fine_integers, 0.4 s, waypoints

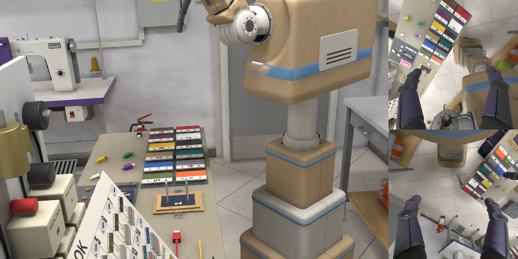R 283 30 527, 0 0 -100, 0 100 0, 126, tips 0 -74 146, 0 74 147. L 235 256 454, 0 0 -100, 0 -100 0, 126, tips 0 75 146, 0 -74 147. Base. Camera -804 1058 623, 75 -55 -38, -61 -79 -6
28282,3021,52743,7,-31384,18,12610,0,-7438,14612,0,7363,14674,23479,25622,45394,31397,9,-38,12610,0,7457,14601,0,-7409,14653,0,0,0

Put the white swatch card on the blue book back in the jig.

28276,3020,52747,5,-31397,13,12610,0,-7436,14613,0,7360,14675,25211,30050,45732,29619,6894,1050,12610,0,7458,14600,0,-7410,14652,17,5,-6
